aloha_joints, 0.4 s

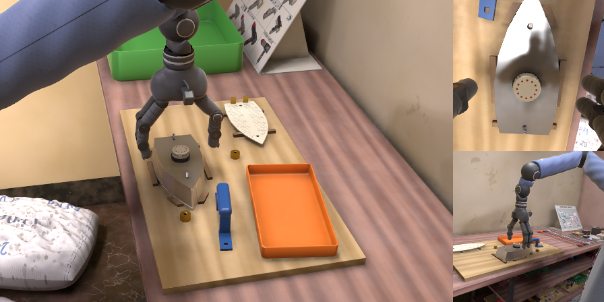R joints 130 30 -118 126 -65 23 11, 599 -97 101, 0 0 -100, -99 15 0, 120, tips 0 -72 177, 15 71 178, -15 71 178. Torso joints 546. Base. Camera 221 -1218 830, 33 78 -53, 93 -38 3
[2.260, 0.521, -2.065, 2.203, -1.126, 0.397, 0.200, 0.79, 0.000, -0.072, 0.177, 0.015, 0.071, 0.178, -0.015, 0.071, 0.178, 0.546, 0.000, 0.000, 0.000]

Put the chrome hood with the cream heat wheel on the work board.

[2.249, 0.525, -2.067, 2.209, -1.120, 0.381, 0.202, 0.79, 0.000, -0.072, 0.176, 0.015, 0.071, 0.179, -0.015, 0.071, 0.178, 0.546, 0.000, 0.000, 0.001]
